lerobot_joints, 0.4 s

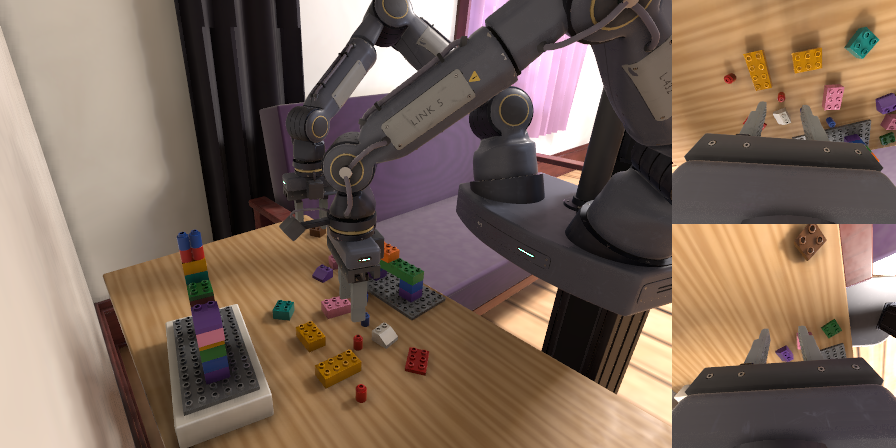R joints 11 46 13 91 -39 51 -66, 520 -220 84, 0 0 -100, -100 -2 0, 41. L joints -13 54 0 81 -24 52 26, 542 91 91, -1 0 -100, -5 -100 0, 50. Torso joints 488. Base. Camera 721 558 455, -29 -86 -42, -95 32 -1
{"right_j1.pos": 10.8, "right_j2.pos": 45.8, "right_j3.pos": 13.4, "right_j4.pos": 90.6, "right_j5.pos": -39.4, "right_j6.pos": 50.9, "right_j7.pos": -65.6, "right_grip.pos": 37, "left_j1.pos": -12.9, "left_j2.pos": 53.9, "left_j3.pos": -0.2, "left_j4.pos": 81.3, "left_j5.pos": -24.5, "left_j6.pos": 52.3, "left_j7.pos": 26.2, "left_grip.pos": 45, "t1.pos": 487.6, "forward.pos": 0.0, "left.pos": 0.0, "turn_left.pos": 0.0}

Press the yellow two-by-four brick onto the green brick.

{"right_j1.pos": 10.8, "right_j2.pos": 45.8, "right_j3.pos": 13.4, "right_j4.pos": 90.6, "right_j5.pos": -39.4, "right_j6.pos": 50.9, "right_j7.pos": -65.6, "right_grip.pos": 37, "left_j1.pos": -8.7, "left_j2.pos": 58.5, "left_j3.pos": -4.1, "left_j4.pos": 74.1, "left_j5.pos": -21.0, "left_j6.pos": 51.7, "left_j7.pos": 33.4, "left_grip.pos": 45, "t1.pos": 487.6, "forward.pos": 0.0, "left.pos": -0.1, "turn_left.pos": 0.0}
